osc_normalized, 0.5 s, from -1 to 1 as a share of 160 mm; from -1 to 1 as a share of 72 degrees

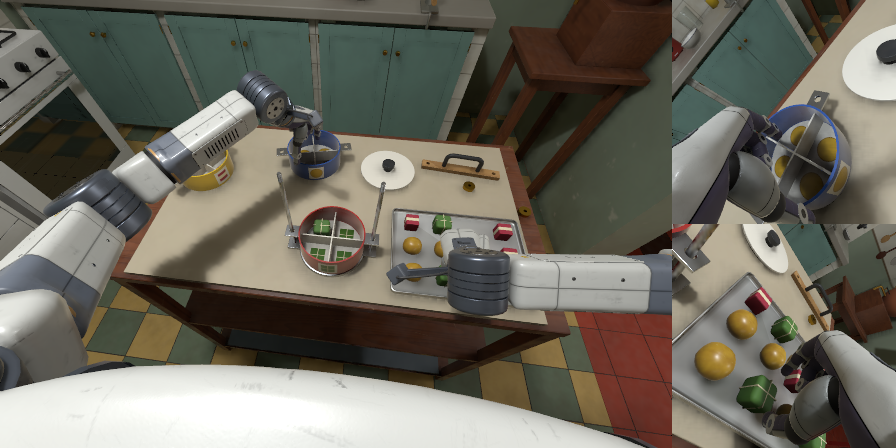R 399 -189 76, 4 -29 -96, 100 1 4, 29, tips 15 16 124, 15 77 125, 6 43 74, -10 40 66, -21 39 59. L 689 155 93, 0 0 -100, -94 35 0, 61, tips 15 5 125, 15 -99 125, 6 -44 74, -10 -40 66, -21 -39 59. Base. Head 7 56. Camera 121 9 602, 56 7 -83, 13 -99 0

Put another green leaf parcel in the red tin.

[0.000, -0.002, -0.059, 0.000, 0.000, 0.000, 0.39, 0.000, 0.000, 0.000, 0.000, 0.000, 0.000, 0.000, 0.000, 0.000, 0.000, 0.000, 0.000, 0.000, 0.000, 0.000, 0.000, 0.000, 0.000, 0.000, 0.000, 0.000, -0.27, 0.000, 0.000, 0.000, 0.000, 0.000, 0.000, 0.000, 0.000, 0.000, 0.000, 0.000, 0.000, 0.000, 0.000, 0.000, 0.000, 0.000, 0.000, 0.000, 0.000]
